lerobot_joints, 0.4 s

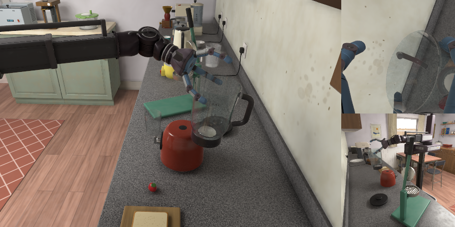R joints 76 116 151 -65 -51 -106, 83 -880 385, -54 -78 -32, 18 26 -95, 137, tips 0 -67 147, 70 41 143, -71 41 143. Torso joints 905. Camera -603 -652 692, 85 -11 -51, -13 -99 1
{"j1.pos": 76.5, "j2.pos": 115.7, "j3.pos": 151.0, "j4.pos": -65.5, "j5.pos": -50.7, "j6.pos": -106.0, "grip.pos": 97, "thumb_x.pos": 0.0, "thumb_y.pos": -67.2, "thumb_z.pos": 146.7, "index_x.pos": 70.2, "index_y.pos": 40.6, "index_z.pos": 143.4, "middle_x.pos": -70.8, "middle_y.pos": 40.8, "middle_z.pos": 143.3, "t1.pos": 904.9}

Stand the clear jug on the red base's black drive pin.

{"j1.pos": 69.6, "j2.pos": 106.3, "j3.pos": 140.8, "j4.pos": -67.9, "j5.pos": -56.3, "j6.pos": -102.4, "grip.pos": 86, "thumb_x.pos": 0.0, "thumb_y.pos": -66.9, "thumb_z.pos": 146.9, "index_x.pos": 12.4, "index_y.pos": 27.1, "index_z.pos": 142.5, "middle_x.pos": -12.8, "middle_y.pos": 25.7, "middle_z.pos": 142.3, "t1.pos": 903.8}
